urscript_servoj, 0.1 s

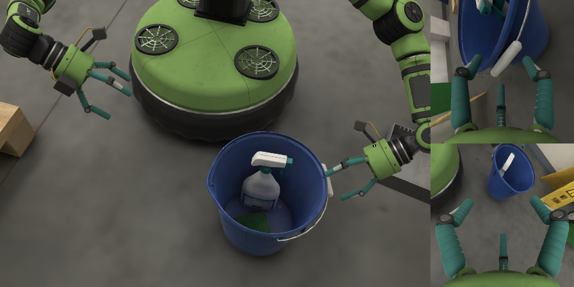R joints 48 40 -40 98 -77 79 -121, 470 -68 421, -8 80 -60, 33 59 74, 101. L joints 7 64 -18 59 132 -73 41, 432 437 247, 40 -73 -56, -88 -13 -46, 78. Torso joints 162. Camera 946 279 1083, -53 -15 -84, -29 96 1
servoj([0.8294, 0.6994, -0.6937, 1.7106, -1.3388, 1.3841, -2.1096]) # right
rq_move(3) # right
servoj([0.1192, 1.1210, -0.3181, 1.0246, 2.3033, -1.2718, 0.7222]) # left
rq_move(60) # left
set_torso([0.162])

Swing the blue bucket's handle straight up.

servoj([0.1326, 1.0956, -0.3352, 1.0649, 2.2761, -1.2240, 0.7548]) # left
